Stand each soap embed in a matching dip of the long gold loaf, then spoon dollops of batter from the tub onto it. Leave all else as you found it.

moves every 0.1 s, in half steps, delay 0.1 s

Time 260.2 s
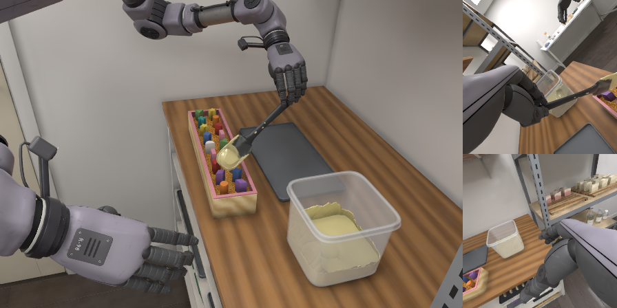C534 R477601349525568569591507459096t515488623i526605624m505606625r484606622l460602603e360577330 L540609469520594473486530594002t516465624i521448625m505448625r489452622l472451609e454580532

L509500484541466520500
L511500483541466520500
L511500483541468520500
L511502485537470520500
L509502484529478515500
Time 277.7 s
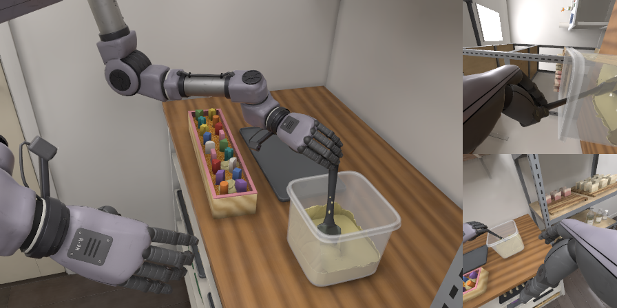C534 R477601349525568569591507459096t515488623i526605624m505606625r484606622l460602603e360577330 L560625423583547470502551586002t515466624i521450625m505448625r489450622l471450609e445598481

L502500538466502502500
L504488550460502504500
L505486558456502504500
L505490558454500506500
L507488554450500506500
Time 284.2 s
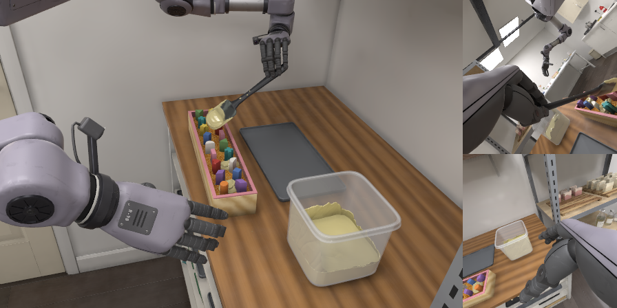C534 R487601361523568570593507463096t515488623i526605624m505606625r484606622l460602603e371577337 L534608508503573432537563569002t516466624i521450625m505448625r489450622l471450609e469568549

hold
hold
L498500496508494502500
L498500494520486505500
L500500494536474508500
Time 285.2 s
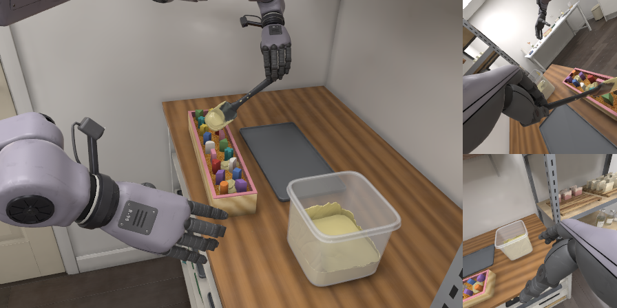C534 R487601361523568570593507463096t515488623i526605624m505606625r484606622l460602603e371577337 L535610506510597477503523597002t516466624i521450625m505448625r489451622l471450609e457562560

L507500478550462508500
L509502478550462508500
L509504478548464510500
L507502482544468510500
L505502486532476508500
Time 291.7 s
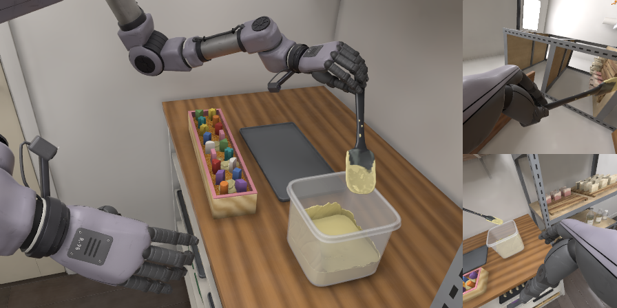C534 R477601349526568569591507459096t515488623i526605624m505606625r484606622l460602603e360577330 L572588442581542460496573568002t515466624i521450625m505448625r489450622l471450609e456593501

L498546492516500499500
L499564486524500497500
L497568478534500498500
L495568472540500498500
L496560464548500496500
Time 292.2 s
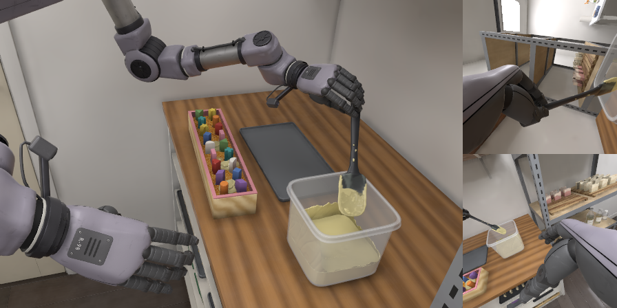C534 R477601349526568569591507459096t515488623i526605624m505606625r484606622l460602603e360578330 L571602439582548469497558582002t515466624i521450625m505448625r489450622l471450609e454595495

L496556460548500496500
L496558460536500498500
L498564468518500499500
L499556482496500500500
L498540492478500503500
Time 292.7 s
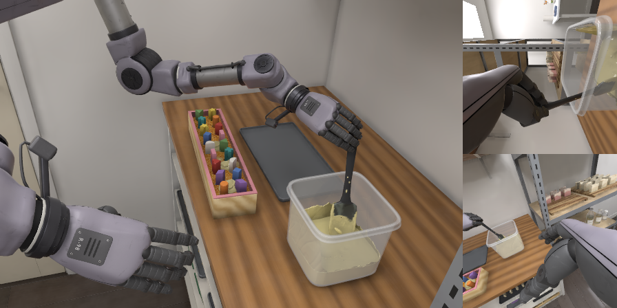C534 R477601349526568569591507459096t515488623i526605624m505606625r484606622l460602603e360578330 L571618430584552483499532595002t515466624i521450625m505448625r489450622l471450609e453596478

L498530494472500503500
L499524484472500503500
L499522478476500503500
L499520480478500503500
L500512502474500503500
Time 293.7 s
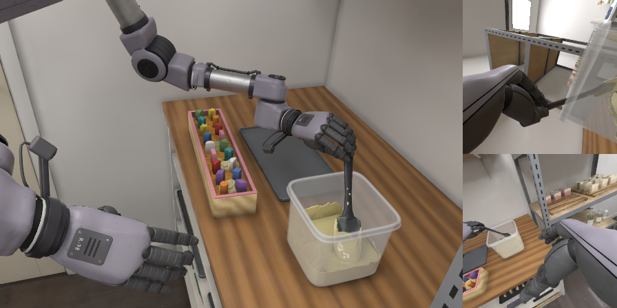C534 R477601349526568569591507459096t515488623i526605624m505606625r484606622l460602603e360577330 L571625434581542459496574567002t515466624i521450625m505448625r489450622l471450609e459593492

L506482550454500504500
L506460544458500502500
L506430536470500503500
L503412530484500501500
L499420522t506467484i498521488
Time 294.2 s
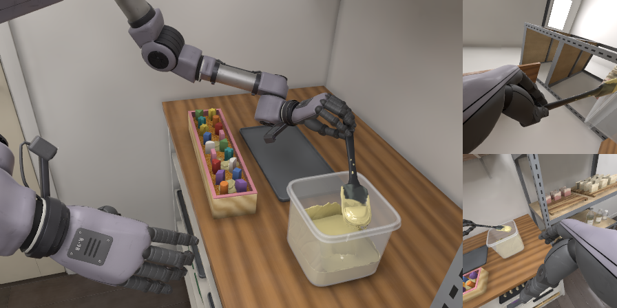C534 R477601349526568569591507459096t515488623i526605624m505606625r484606622l460602603e360577330 L572614445580529448493591540002t515466624i521450625m505448625r489450622l471449609e464590501

L499446516498500500500
L500472506
L500490502
hold
hold
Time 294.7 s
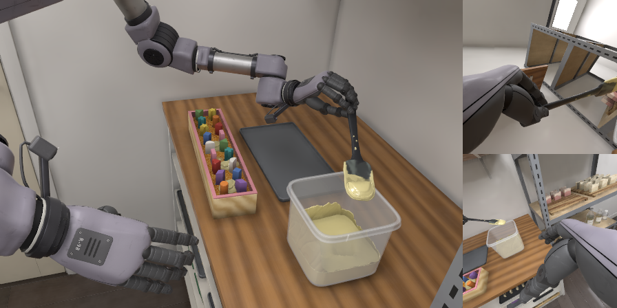C534 R477601349526568569591507459096t515488623i526605624m505606625r484606622l460602603e360577330 L572604448580528448493592539002t515466624i521449625m505448625r489450622l471449609e460590508

L500500500498500500500
hold
hold
hold
hold
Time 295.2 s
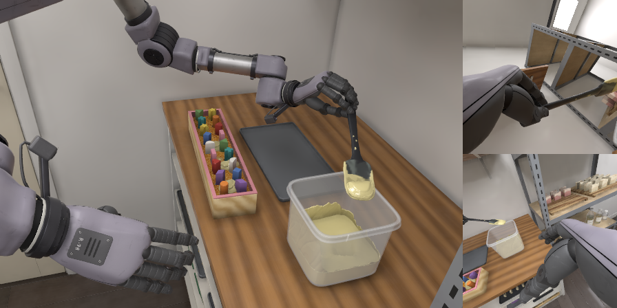C534 R477601349526568569591507459096t515488623i526605624m505606625r484606622l460602603e360577330 L572604448580528447493592539002t515466624i521449625m505448625r489450622l471449609e460590508

hold
hold
hold
hold
hold
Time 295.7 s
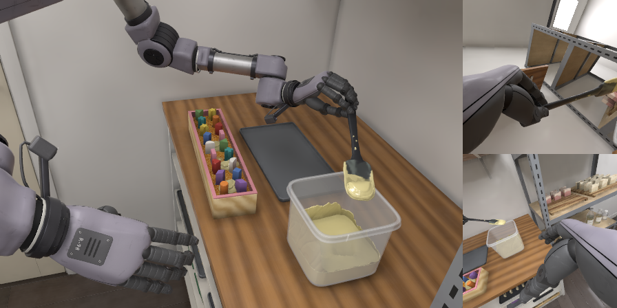C534 R477601349526568569591507459096t515488623i526605624m505606625r484606622l460602603e360577330 L572604448580528447493592539002t515466624i521450625m505448625r489450622l471449609e460590507

hold
hold
B496499504
B487495515
B474488531
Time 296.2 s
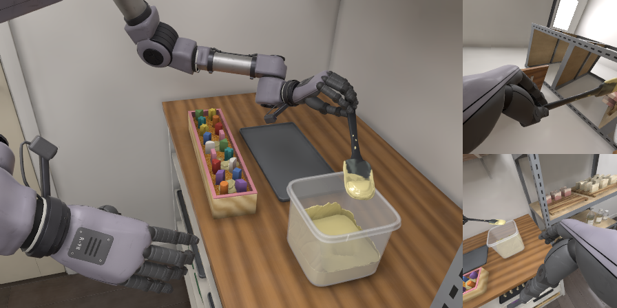C534 R477601350525568569591507460096t515488623i526605624m505606625r484606622l460602603e360577330 L571604449581528448493592538002t515466624i521450625m505448625r489450622l471449609e459590508

B462482546
B452477558
B445474567
B443472571
Li498520489l500501500 B442471572
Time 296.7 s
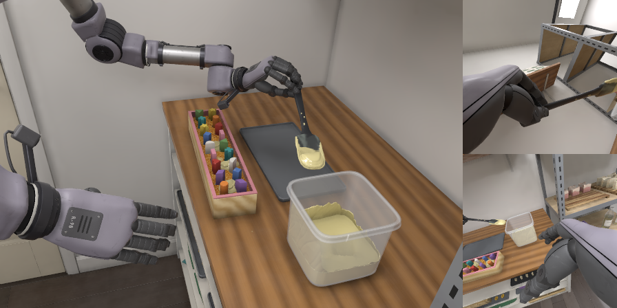C534 R467601361512568572597507477096t515488623i526605624m505606625r484606622l460602603e357578321 L541604476589528464486592537002t515466624i521450625m505448625r489450622l471449609e425590513

B444472569
B450476561
Ll500502499 B458480552
B470486537
B483492521
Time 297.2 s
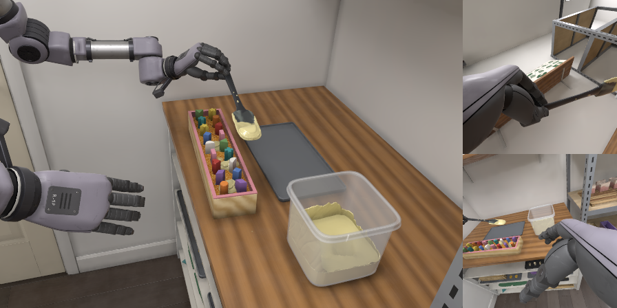C534 R453601371496568573600508499096t515488623i526605624m505606625r484606622l460602603e354578307 L500604500595528484478592533002t515466624i521449625m505448625r489450622l471450609e377590510

hold
hold
hold
hold
hold
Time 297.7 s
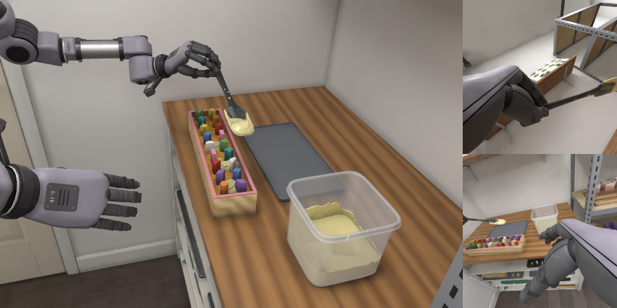C534 R452601372494568573600507501096t515488623i526605624m505606625r484606622l460602603e354577305 L496604502595528486478592532002t515466624i521449625m505448625r489450622l471450608e370590508

hold
L495492514504502500500
L490482534508502502500
L483466565518504505500
L478454587524508507500
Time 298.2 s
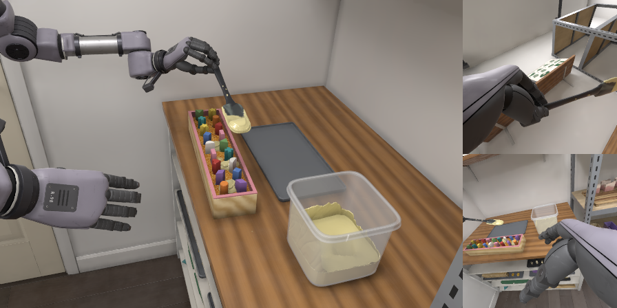C534 R452601372494568573600507501096t515488623i526605624m505606625r484606622l460602603e354577305 L495602506595530487477590536002t515466624i521449625m505448625r489450622l471450608e368589511

L473446605530510509500
L470442611534510510500
L471444609534510510500
L475454603531506512500
L482480585525494521500
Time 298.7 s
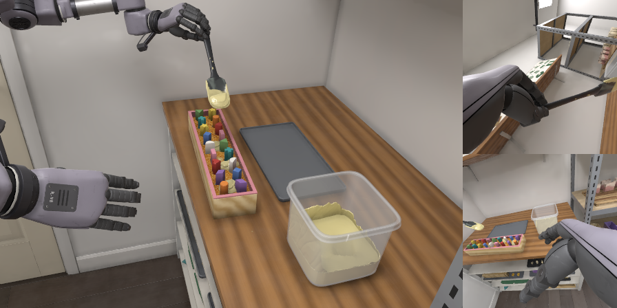C534 R452601372494568573600507501096t515488623i526605624m505606625r484606622l460602603e354577305 L488589533590541488474575561002t516466624i521449625m505448625r489450622l471450608e363575532

L487508565518482531500
L492522544510474533500
L499524526505472528500
L501526516503474524500t506468485r500504498l499500500
L501526512501476522500
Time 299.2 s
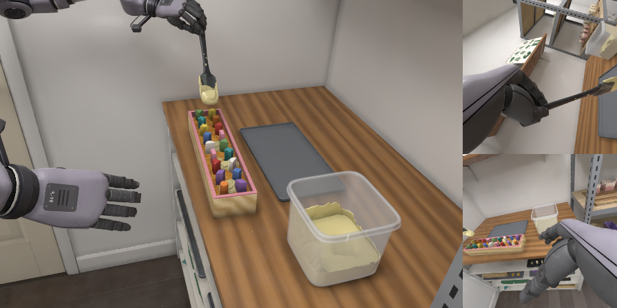C534 R452601372494568573600507501096t515488623i526605624m505606625r484606622l460602603e354577305 L485592547577563508447557563002t516465624i521449625m505448625r489450622l471450608e358570538

L501528512501474520500
L502526510501476520500
L502522506501480516500
L502514506500486510500
L502508502500492504500
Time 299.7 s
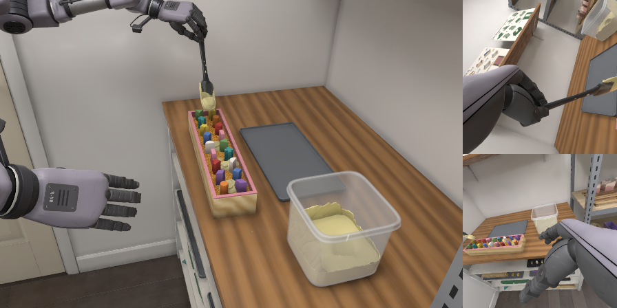C534 R452601372494568573600507501096t515488623i526605624m505606625r484606622l460602603e354577305 L485599551563574522428546551002t516465624i521449625m505448625r489451622l471450608e360577531

hold
hold
hold
hold
hold
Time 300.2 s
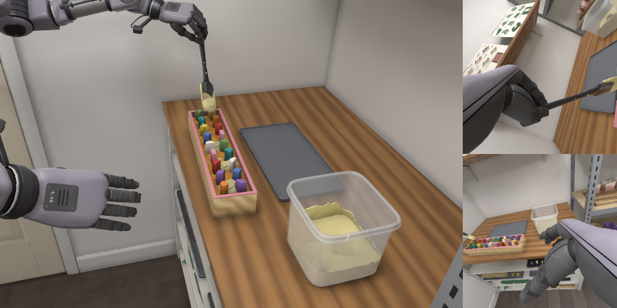C534 R452601372494568573600507501096t515488623i526605624m505606625r484606622l460602603e354577305 L485599551562575524426545550002t516465624i521449625m505448625r489451622l471450608e361579529

hold
hold
hold
L500500500500496504500
L500500500498490510500
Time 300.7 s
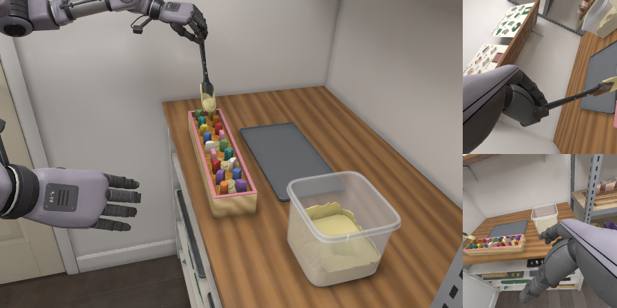C534 R452601372494568573600507501096t515488623i526605624m505606625r484606622l460602603e354577305 L485599551562575524426545550002t516465624i521449625m505448625r489451622l471450608e361579529

L504500498495478520500i498521489m500506497
L508498496495466530500
L512498499494452540500
L514498501492444546500
L516498503490440548500
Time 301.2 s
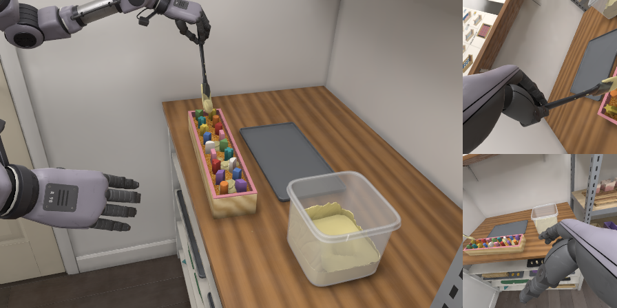C534 R452601372494568573600507501096t515488623i526605624m505606625r484606622l460602603e354578305 L485600551534588533407526525002t516465624i521449625m505448625r489451622l471450608e370583520

L518498503490438548500
L520498505492438548500
L522500505492438548500
L524500507492442546500
L524500505494450540500
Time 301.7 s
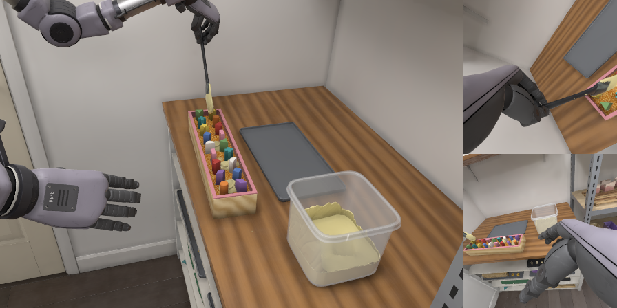C534 R452601372494568573600507501096t515488623i526605624m505606625r484606622l460602603e354578305 L488601552479594528405487472002t516465624i521449625m505448625r489451621l471450608e401576503

L518500505497466528500
L510500502497480518500t504465484i498524488m500508497r500502499
L502502502
hold
L500500500500500500500
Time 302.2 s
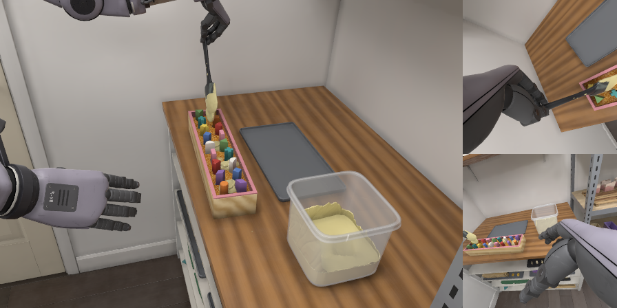C534 R452601372494568573600507501096t515488623i526605624m505606625r484606622l460602603e354577305 L490600553457589518417469453002t516465624i521449626m505448625r489451621l471450608e418558500

hold
hold
hold
hold
hold
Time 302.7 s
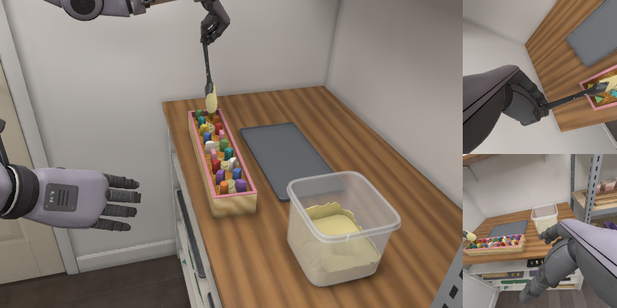C534 R452601372494568573600507501096t515488623i526605624m505606625r484606622l460602603e354577305 L490600553457588518418469452002t516465624i521449626m505448625r489451621l471450608e418558500

hold
Lr500501500
hold
hold
hold
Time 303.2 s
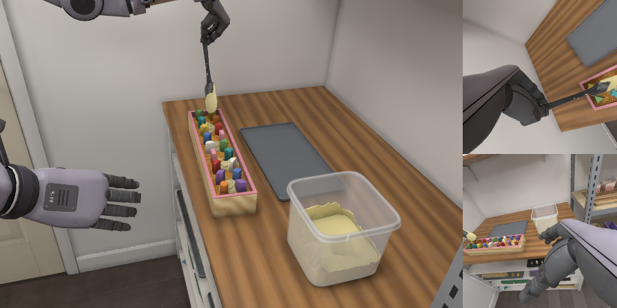C534 R452601372494568573600507501096t515488623i526605624m505606625r484606622l460602603e354577305 L490600553457588518417469453002t516465624i521449626m505448626r489451622l471450608e418558500

Lr500503499
hold
hold
hold
L498500498500504496500
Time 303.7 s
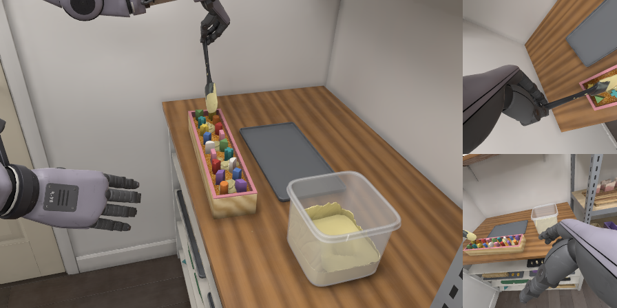C534 R452601372494568573600507501096t515488623i526605624m505606625r484606622l460602603e354577305 L490600553457588518417469453002t516465624i521449626m505448626r489451622l471450608e418558500

L496500498502512490500
L488498495505526480500
L482496493505540470500
L476492493508552462500
L474492493508558456500
